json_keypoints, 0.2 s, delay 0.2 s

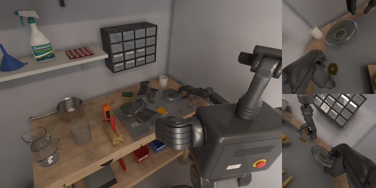R 622 -50 86, 41 31 -86, 69 51 52, 30, tips 15 24 124, 21 69 125, 4 69 125, -12 70 122, -27 72 109. L 665 178 34, 0 0 -100, -83 56 0, 28, tips 16 -17 107, 16 -77 108, 6 -43 74, -10 -40 66, -22 -39 59. Base. Camera -356 409 836, 81 -11 -58, -14 -99 -1
{"right": {"points": [572.3, -87.0, 188.3, 604.8, -62.5, 72.7, 639.1, -37.1, 98.5], "thumb": [14.6, 24.5, 124.5], "index": [20.9, 69.3, 125.4], "middle": [4.1, 69.3, 125.0], "ring": [-12.4, 69.8, 121.7], "little": [-27.5, 71.9, 109.2]}, "left": {"points": [664.6, 177.7, 154.2, 644.8, 191.5, 34.1, 685.0, 164.3, 34.2], "thumb": [15.8, -16.7, 106.9], "index": [16.0, -76.9, 107.6], "middle": [6.0, -43.4, 74.2], "ring": [-9.9, -40.4, 65.9], "little": [-21.5, -38.9, 59.3]}, "base": [0.0, 0.0, 0.000]}

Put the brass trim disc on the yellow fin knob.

{"right": {"points": [572.4, -87.0, 188.3, 604.9, -62.5, 72.8, 639.0, -37.1, 98.5], "thumb": [14.7, 24.3, 124.9], "index": [20.9, 69.5, 125.4], "middle": [4.1, 68.9, 125.7], "ring": [-12.4, 69.4, 121.8], "little": [-27.4, 71.8, 109.2]}, "left": {"points": [665.1, 177.9, 143.4, 645.5, 191.8, 23.3, 685.7, 164.6, 23.4], "thumb": [16.2, -16.9, 106.6], "index": [16.6, -76.7, 108.2], "middle": [6.1, -43.4, 74.3], "ring": [-10.0, -40.6, 66.3], "little": [-20.9, -38.8, 59.3]}, "base": [-0.1, -0.1, 0.000]}
